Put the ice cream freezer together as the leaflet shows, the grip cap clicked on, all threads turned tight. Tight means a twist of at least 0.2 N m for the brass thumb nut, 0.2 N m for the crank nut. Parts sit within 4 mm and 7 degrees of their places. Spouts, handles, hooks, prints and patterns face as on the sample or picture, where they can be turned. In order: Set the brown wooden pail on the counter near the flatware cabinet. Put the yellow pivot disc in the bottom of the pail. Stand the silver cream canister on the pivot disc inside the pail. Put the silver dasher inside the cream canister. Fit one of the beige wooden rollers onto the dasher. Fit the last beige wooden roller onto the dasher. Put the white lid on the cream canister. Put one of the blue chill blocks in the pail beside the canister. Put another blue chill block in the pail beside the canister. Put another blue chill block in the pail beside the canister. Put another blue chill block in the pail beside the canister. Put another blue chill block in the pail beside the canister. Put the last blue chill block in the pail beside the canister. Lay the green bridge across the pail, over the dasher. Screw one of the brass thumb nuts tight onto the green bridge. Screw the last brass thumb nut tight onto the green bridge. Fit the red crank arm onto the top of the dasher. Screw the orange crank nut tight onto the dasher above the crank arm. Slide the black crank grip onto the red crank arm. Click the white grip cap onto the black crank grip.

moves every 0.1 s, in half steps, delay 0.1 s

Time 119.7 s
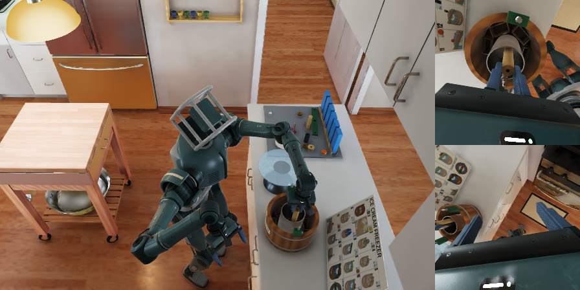C547 R514787383537591479426515434110e437784385 L587820447501600507400501503023e575769518

L500524500
L500532500
L502546501e508514502
L502558501e510518503
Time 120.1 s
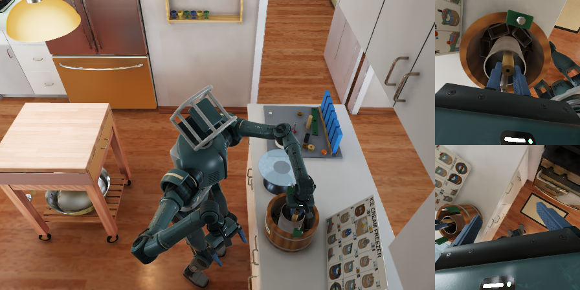C547 R514787383537591479426515434110e437784385 L587827447501600507400501503023e577772518

L502562501497500501500e511524504
L502556501
L499542502
L497524501
